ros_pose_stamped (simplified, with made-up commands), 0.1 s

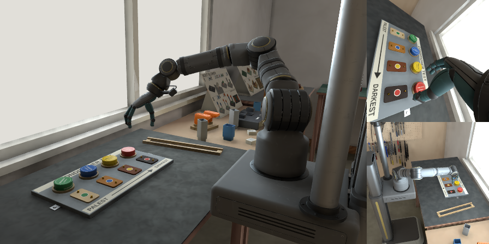R 545 -41 149, 1 0 -100, 68 73 1, 65, tips 13 0 104, 18 79 105, 3 78 105. Base. Camera -66 758 453, 46 -84 -28, -87 -49 2
pose: {position: {x: 0.5445, y: -0.0414, z: 0.1494}, orientation: {x: 0.367, y: 0.930, z: 0.001, w: 0.005}}
gripper: {position: 0.0654}
thumb: {thumb_x: 0.0127, thumb_y: 0.0004, thumb_z: 0.1042}
index: {index_x: 0.0181, index_y: 0.0786, index_z: 0.1049}
middle: {middle_x: 0.0034, middle_y: 0.0782, middle_z: 0.1051}
base: {forward: 0.0000, left: 0.0000, turn_left: 0.000}

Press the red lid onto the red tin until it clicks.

pose: {position: {x: 0.5242, y: -0.0388, z: 0.1572}, orientation: {x: 0.367, y: 0.930, z: 0.001, w: 0.001}}
thumb: {thumb_x: 0.0124, thumb_y: 0.0008, thumb_z: 0.1040}
index: {index_x: 0.0182, index_y: 0.0781, index_z: 0.1045}
middle: {middle_x: 0.0034, middle_y: 0.0787, middle_z: 0.1055}
base: {forward: 0.0001, left: -0.0002, turn_left: 0.000}
